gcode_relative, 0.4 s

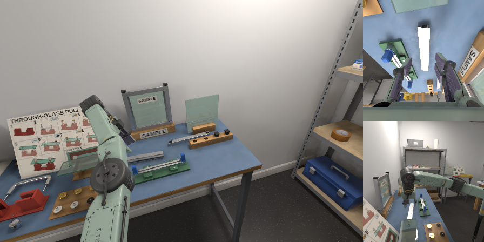R 870 -213 113, -10 -36 -93, 94 -33 2, 55. Base. Camera 170 -187 616, 78 -35 -52, -45 -89 -8

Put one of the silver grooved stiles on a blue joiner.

G91 G1 X0.2 Y-4.4 Z-4.4 A-1.0 B1.7 C2.1 S54.5
